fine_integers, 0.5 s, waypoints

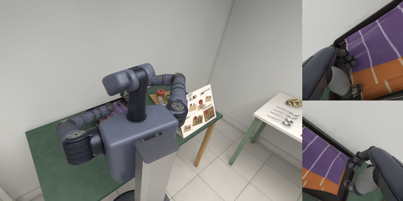R 642 -182 958, 4 0 -100, 99 16 4, 30, tips 15 24 124, 23 69 125, 6 69 125, -10 40 66, -21 39 60. L 612 12 824, 8 2 -100, -94 -33 -8, 45, tips 15 -15 125, 24 -75 125, 6 -75 126, -10 -40 66, -21 -39 59. Base. Camera -401 223 1760, 68 -43 -59, -49 -87 7
64174,-18184,95829,20156,23756,411,2986,1501,2432,12434,2333,6936,12534,639,6900,12534,-983,4014,6581,-2133,3940,5954,61245,1246,82414,-25039,17838,-770,4505,1486,-1488,12484,2398,-7481,12545,641,-7505,12554,-970,-4024,6596,-2138,-3933,5919,0,0,0

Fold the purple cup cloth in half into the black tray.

64228,-18174,95797,20158,23759,404,3021,1533,2419,12408,2316,7011,12468,641,6883,12528,-986,4005,6582,-2112,3943,5960,61296,1303,84710,-25024,17819,-787,4129,1460,-1887,12485,2402,-7509,12557,645,-7547,12557,-976,-4047,6594,-2149,-3938,5953,6,0,-2
